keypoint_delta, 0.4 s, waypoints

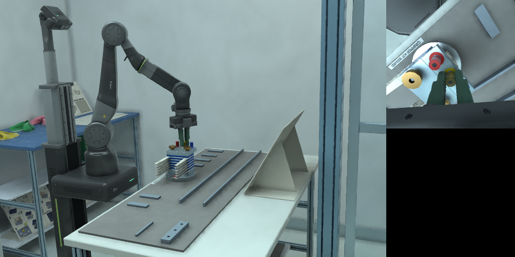R -56 438 1756, 0 100 0, 85 0 53, 14. Base. Camera 585, -1 21 98, 100 4 0

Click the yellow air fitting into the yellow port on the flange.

R501500500489501494509501507 B500500500
